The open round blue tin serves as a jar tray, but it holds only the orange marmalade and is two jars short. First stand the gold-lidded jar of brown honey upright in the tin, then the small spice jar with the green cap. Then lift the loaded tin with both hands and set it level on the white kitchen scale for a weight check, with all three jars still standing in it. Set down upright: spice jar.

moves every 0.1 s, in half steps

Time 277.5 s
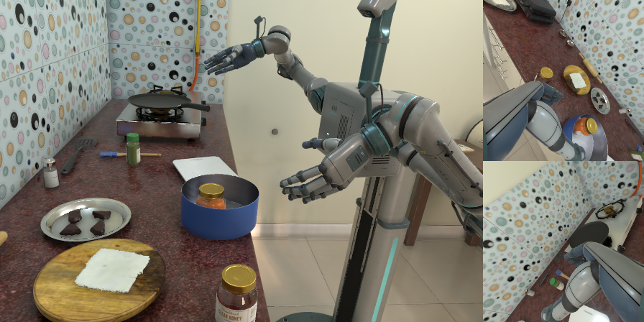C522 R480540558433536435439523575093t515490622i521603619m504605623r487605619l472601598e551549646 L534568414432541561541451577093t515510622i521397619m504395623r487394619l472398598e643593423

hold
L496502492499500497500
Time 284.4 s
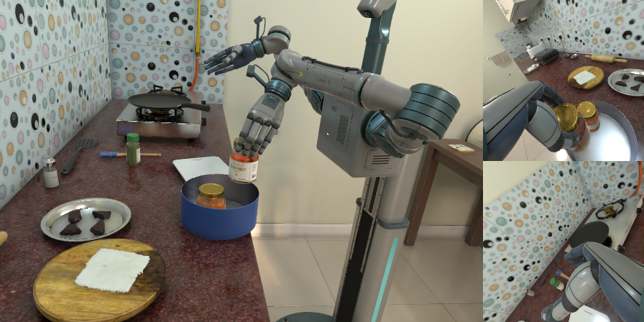C522 R480540558433536435439523575093t515490622i521603619m504605623r487605619l472601598e551550646 L508574454469595501520506598051t516489623i521422623m504423623r487430620l473428608e591538419

L497528501
L497550501
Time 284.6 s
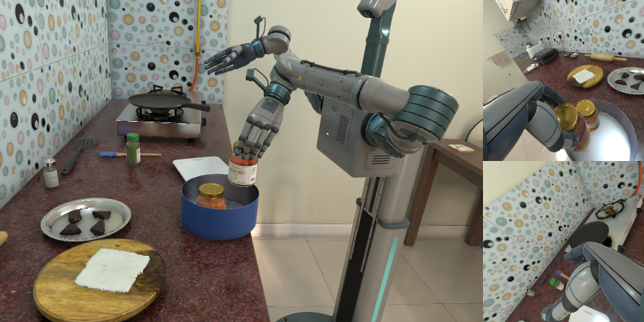C522 R480540558433536435439523575093t515490622i521603619m504605623r487605619l472601598e551550646 L508576454469595501520506598051t516489623i521422623m504423623r487430620l473428608e590539418

L497566501e489532489
L500578500
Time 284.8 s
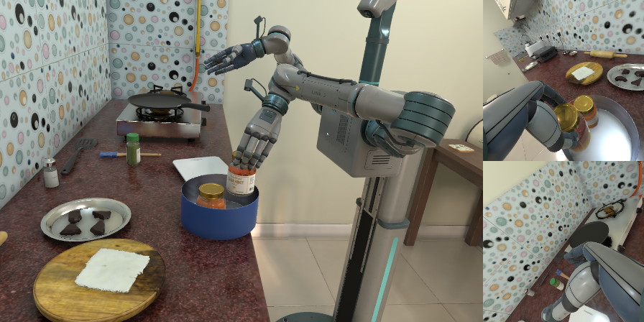C522 R480540558433536435439523575093t515490622i521603619m504605623r487605619l472601598e551550646 L507585454470595501520506598051t516489623i521422623m504423623r487430619l473428608e589543417

L502576501
L504568501
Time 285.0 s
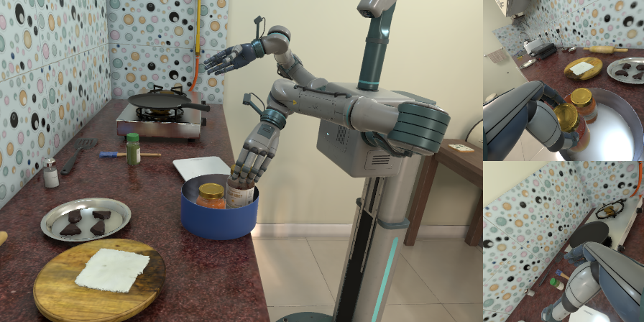C522 R480540558433536435439523575093t515490622i521603619m504605623r487605619l472601598e551550646 L507594454469595501520506598051t516489623i521422623m503423623r487430619l473428608e588546416

L502554501502500501500
L500536500
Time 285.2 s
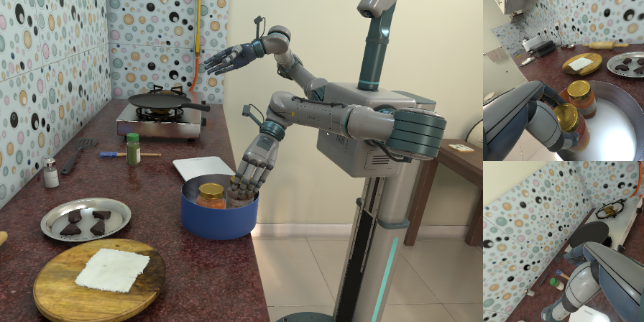C522 R480540558433536435439523575093t515490622i521603619m504605623r487605619l472601598e551550646 L507601454469595501520505598051t515489623i521422623m503423623r487430619l473428608e587549416

L502522501
L502510501
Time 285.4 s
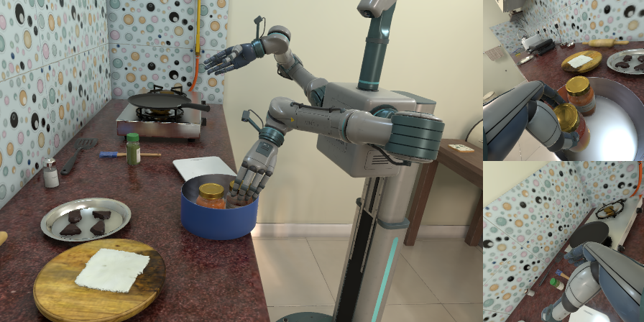C522 R480540558433536435439523575093t515490622i521603619m504605623r487605619l472601598e551549646 L507603454469595501520505598051t515489623i521422623m503423623r487430619l473428608e587550416

hold
hold
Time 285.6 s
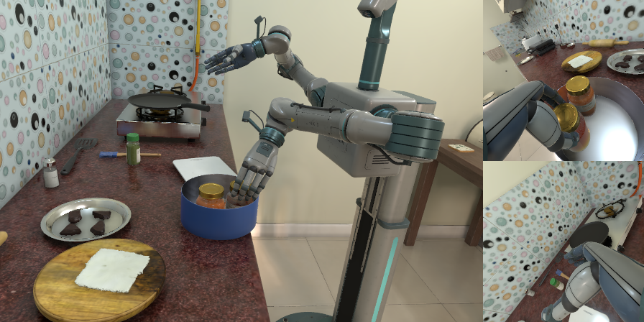C522 R480540558433536435439523575093t515490622i521603619m504605623r487605619l472601598e551549646 L507603454469595501520506598051t516489623i521422623m504423623r487430619l473427608e587550416

L500502500
L500506500t499496499i500504500m501503499l499499500
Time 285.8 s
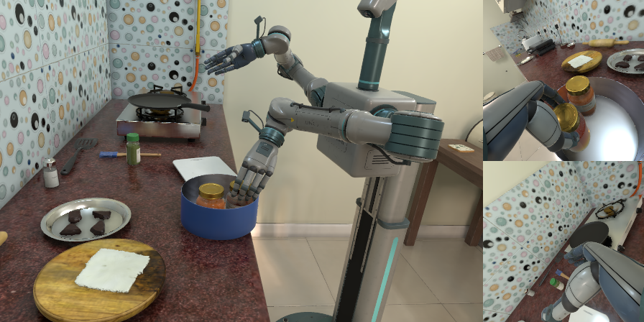C522 R480540558433536435439523575093t515490622i521603619m504605623r487605619l472601598e551550646 L507603454469595501520506598051t516489623i521422623m504423623r487430619l473427608e587550416

Lt500499500i500501500m500501500l500501500
Lt500501500i500499500m500499500r500499500l500499500
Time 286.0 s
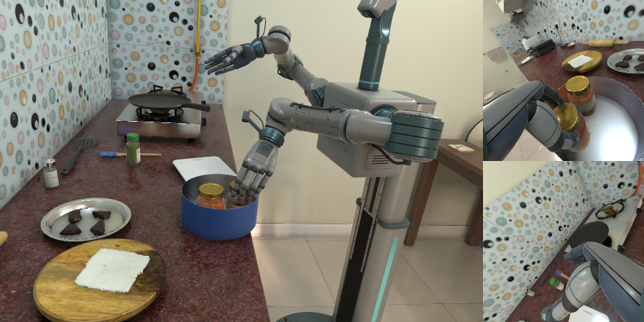C522 R480540558433536435439523575093t515490622i521603619m504605623r487605619l472601598e551550646 L507603454469595501520506598052t516489623i521421623m504423623r487430619l473426608e586550416

Lt500503500i500497500m500497500r500496500l500497500
Lt500505500i500495500m500495500r500494500l500495499
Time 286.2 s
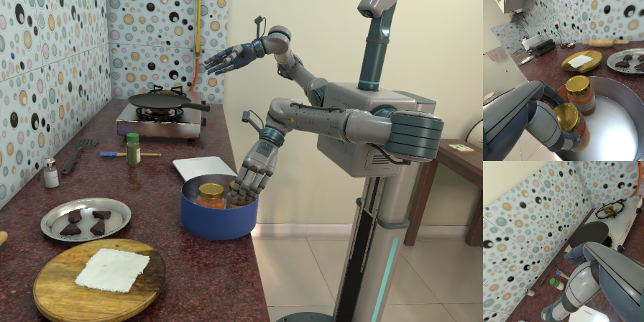C522 R480540558433536435439523575093t515490622i521603619m504605623r487605619l472601598e551550646 L507604454469595501520506598055t516491623i521420623m504421623r487429620l473426608e586550416

Lt499512499i500487499m500485500r500483501l499485497
Lt499507499i500490499m500488500r500483500l498481494
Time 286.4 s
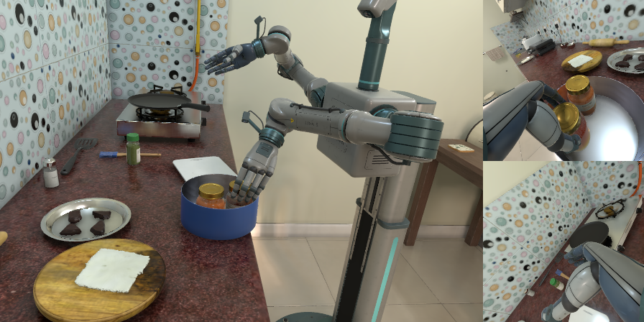C522 R480540558433536435439523575093t515490622i521603619m504605623r487605619l472601598e551550646 L507604454469595501520505598065t516496623i521415623m504416623r487422620l473420607e586550416

Lt499503499r500485499l499483494
Lt500498500r500493499l500491497
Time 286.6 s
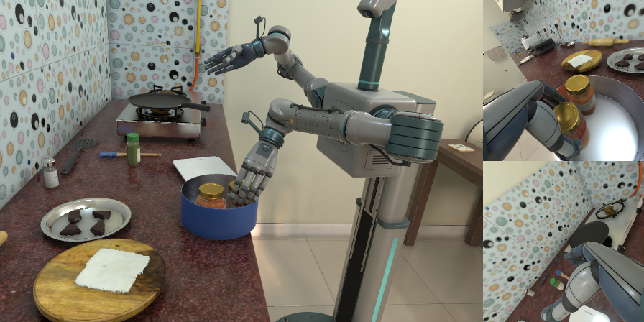C522 R480540558433536435439523575093t515490622i521603619m504605623r487605619l472601598e551550646 L507604454469595501520505598076t515499622i521409622m504408623r487411620l472407603e587550416

Lt500498500l501500500
Ll500503501
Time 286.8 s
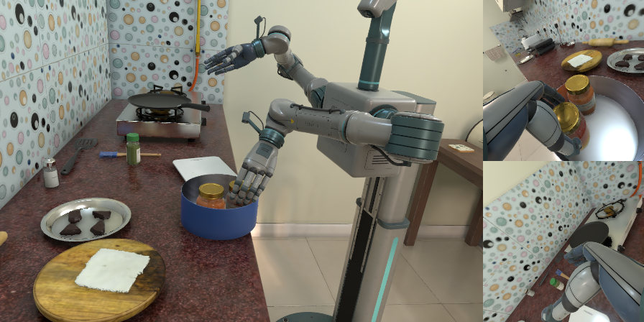C522 R480540558433536435439523575093t515490622i521603619m504605623r487605619l472601598e551550646 L507604454469595501520505598074t515498622i521408622m504408623r487408619l472405602e587550416

hold
hold
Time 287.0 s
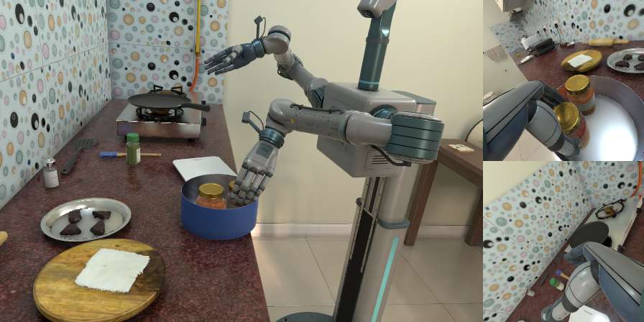C522 R480540558433536435439523575093t515490622i521603619m504605623r487605619l472601598e551550646 L507604454469595502520505598074t515497622i521408622m504408623r487408619l472407603e587550416

Ll500502501
Ll500502501
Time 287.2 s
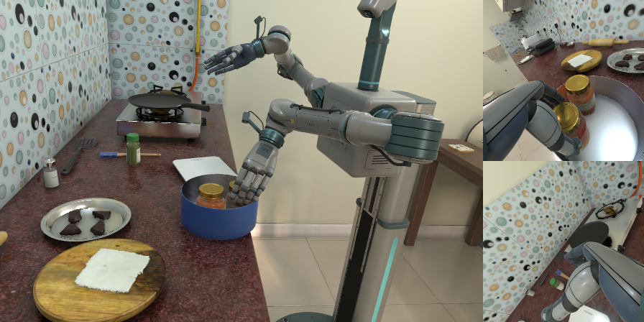C522 R480540558433536435439523575093t515490622i521603619m504605623r487605619l472601598e551550646 L507604454469595502520505598074t515497622i521408622m504408623r487408619l472408603e587550416

hold
L499500497l500499500
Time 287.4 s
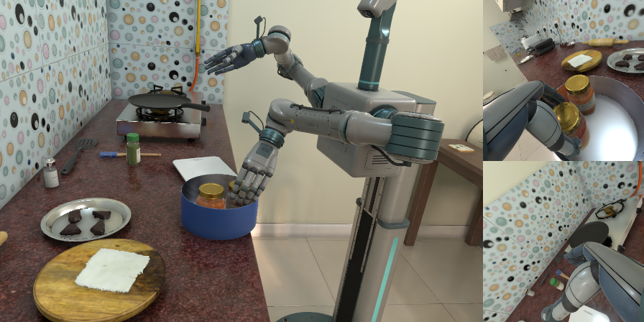C522 R480540558433536435439523575093t515490622i521603619m504605623r487605619l472601598e551550646 L507604454469595502520505598074t515497622i521408622m504408623r487408619l472409603e587550416

hold
L500500500
hold
R498502499 L500498500
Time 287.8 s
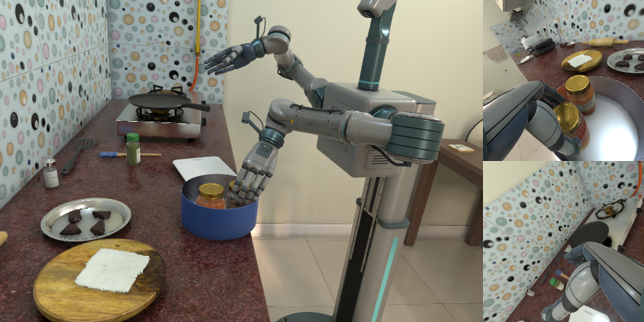C522 R480540558433536435439523575093t515490622i521603619m504605623r487605619l472601598e551550646 L507604454469595502520505598074t515497622i521408622m504408623r487408619l472407603e587550416

R489508496503498499500 L500486500
R478516492505498498500e488496493 L500470500500498500500
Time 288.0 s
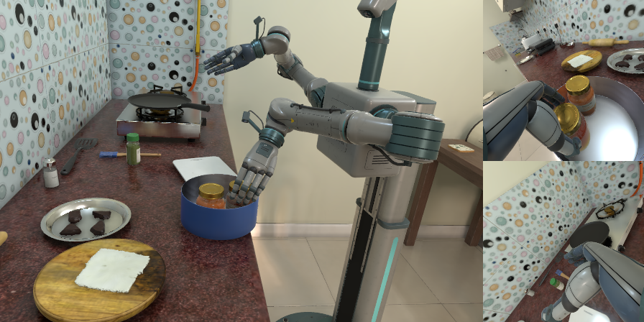C522 R479541557434536434438523575093t515490622i521603619m504605623r487605619l472601598e551549646 L507603454469595502520505598074t515497622i521408622m504408623r487408619l472407603e587550416

R460528487511496493500e478494490 L500456496503494499500
R445540481516492491500e475486482 L500448489509488499500
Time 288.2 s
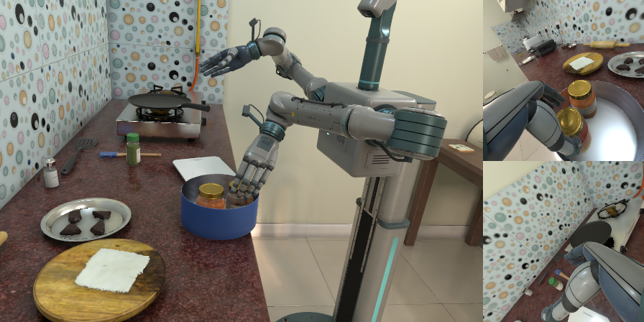C522 R475544556435540435438521575093t515490622i521603619m504605623r487605619l472601598e548549644 L507598454469595502518504598074t515497622i521408622m504408623r487408619l472407603e588548416

R432548476521490489500 L501452479516480497500
R426552474526488488500 L502462471518474496500
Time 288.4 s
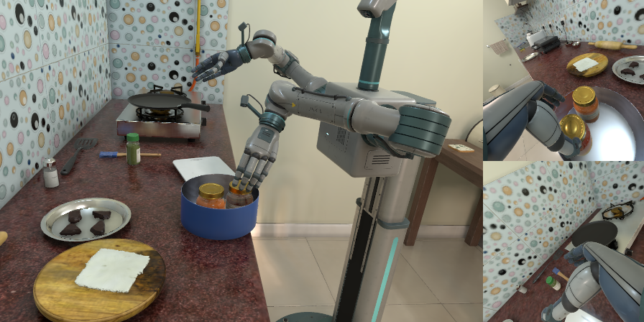C522 R468549554440548436436518574093t515490622i521603619m504605623r487605619l472602598e545546641 L508593452470595505511498599074t515497622i521408622m504408623r487408619l472407603e589547416

R426552474528486487500 L503474465521474495500
R428550475529486485500 L503482463521472495500
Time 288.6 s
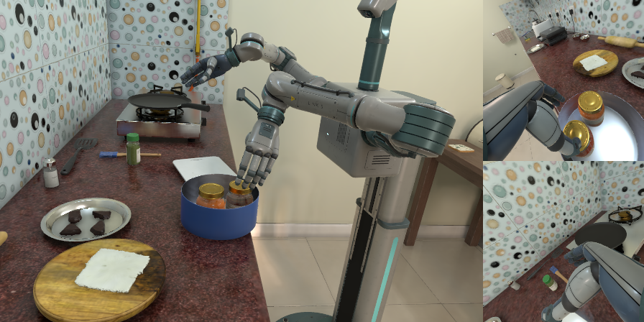C522 R460556551446558439432513573093t515490622i521603619m504605623r487605619l472602598e541542637 L508590448470595509501490600074t515497622i521408622m504408623r487408619l472407603e591546416

R433546475527488485500 L503488463520472497500
R434546477528488487500 L503492463520472497500
